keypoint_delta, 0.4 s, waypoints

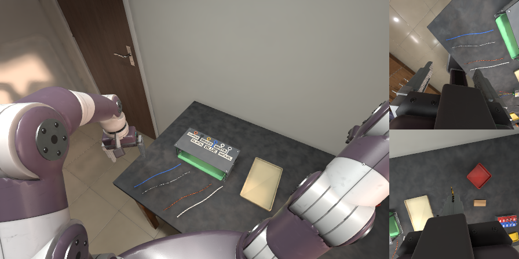R 572 529 384, 26 94 22, 83 -10 -54, 3. L -235 535 368, 0 100 0, 99 0 16, 94. Base. Camera 1635, 0 74 68, 100 0 0

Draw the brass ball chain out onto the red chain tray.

R582535468521497491513496496 L500500500500500500500500500
